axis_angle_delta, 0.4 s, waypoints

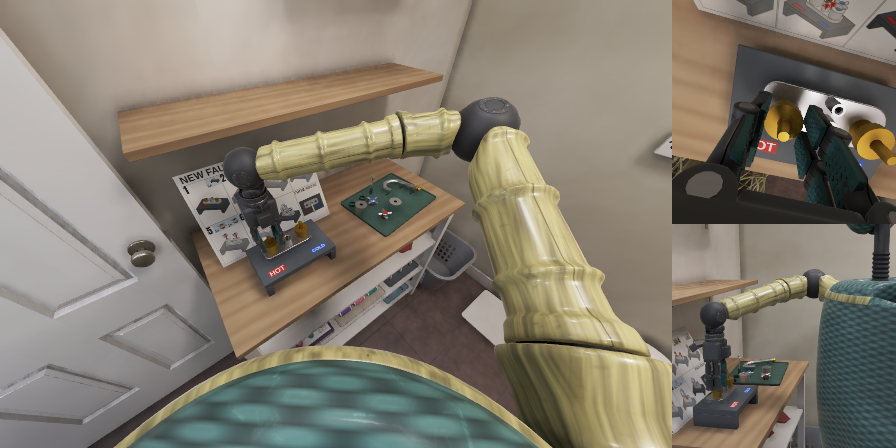R 537 216 127, 0 0 -100, 60 -80 0, 36. Base. Head 3 46. Camera 131 3 617, 70 4 -72, 5 -100 0

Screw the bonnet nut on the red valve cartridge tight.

position: -0.1 0.1 -0.1; rotation: 0.00 0.00 -1.00 49.1; gripper: 2.5
base: 0.0 0.0 0.1
